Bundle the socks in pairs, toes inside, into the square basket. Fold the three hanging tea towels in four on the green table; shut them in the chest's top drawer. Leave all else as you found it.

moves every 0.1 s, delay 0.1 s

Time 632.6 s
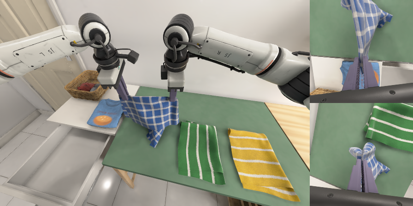C545 R520582344508598519490520403004e583531303 L469582349507598520490520403010e401530297 E500545

R498500494501510501500e497512502 L501501514501510501500
R499500496501509501500e490536502 L501501512501508501500
R501501498500506501500e490535501 L501500508501505501500
L500500503
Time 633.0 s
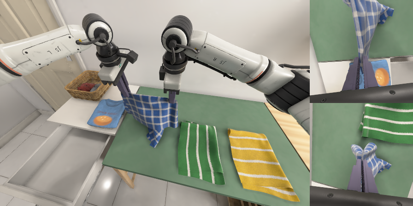C545 R519583342508598519477520405004e580542303 L470582354508598519478521405010e403530299 E500545

hold
hold
hold
hold
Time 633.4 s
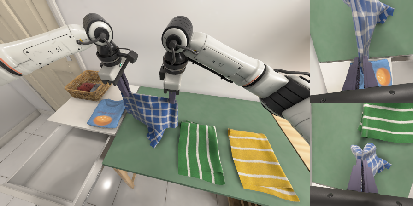C545 R519582342508598519477521405004e580542304 L470582354508598520478521405010e403530299 E500545

B493500500
B481500500
B467500500
B455500500
